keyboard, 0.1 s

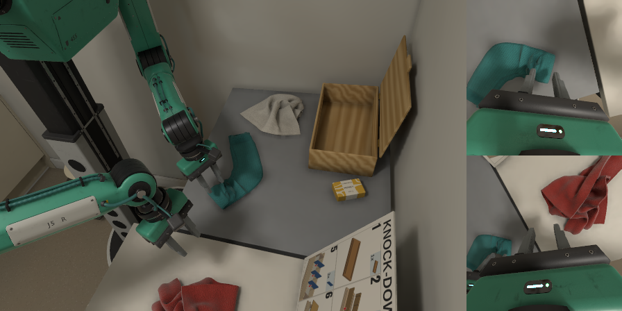R -186 645 360, 28 96 -8, -55 9 -83, 40. L -151 726 583, 25 96 -12, -75 11 -65, 36. Camera 1616, -9 72 68, 99 13 0

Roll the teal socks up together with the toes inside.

L> f1 s1
